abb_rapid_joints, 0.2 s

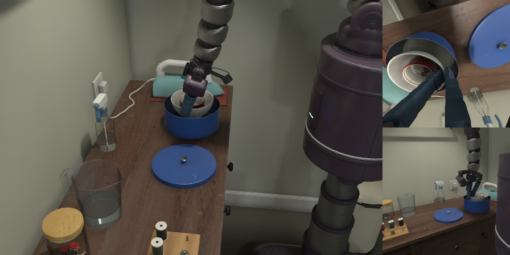R joints 18 18 -15 30 -35 -6 48, 529 -95 89, 28 -5 -96, 7 100 -3, 6. Torso joints 364. Camera 369 1045 778, 10 -83 -55, -99 -12 0
MoveAbsJ [17.6,18.4,-14.5,30.2,-35.1,-6.4,47.8], vmax, fine, tool0;
g_MoveTo 6.4;
Set_torso [363.7];

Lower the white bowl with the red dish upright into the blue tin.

MoveAbsJ [18.4,19.1,-17.4,29.9,-31.0,-6.7,48.9], vmax, fine, tool0;
g_MoveTo 0.0;
